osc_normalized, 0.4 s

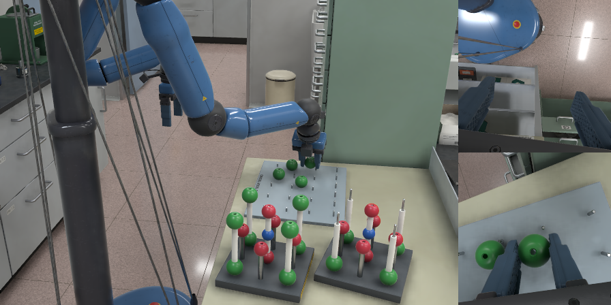R 576 -43 48, 26 35 -90, 80 -60 0, 36. L 196 216 147, 0 0 -100, 54 84 0, 94. Base. Camera -115 -1432 761, 27 87 -41, 96 -29 0

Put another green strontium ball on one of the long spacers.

[-0.080, -0.334, 0.387, -0.002, -0.006, -0.034, 0.35, 0.000, 0.000, 0.000, 0.000, 0.000, 0.000, -1.00, 0.000, 0.000, 0.000]
